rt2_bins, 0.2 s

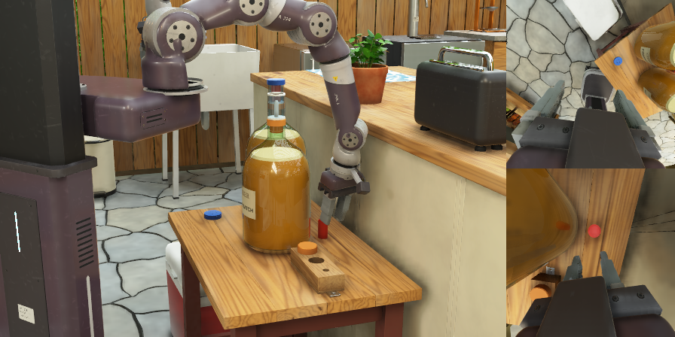R 421 -371 75, 11 25 -96, 92 -39 0, 36. L 441 163 388, 0 0 -100, 0 -100 0, 94. Base. Camera -983 -1031 615, 82 52 -26, 53 -85 -1

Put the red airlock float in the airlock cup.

0 135 134 127 154 117 120 156 128 128 128 128 128 128 0 128 128 128
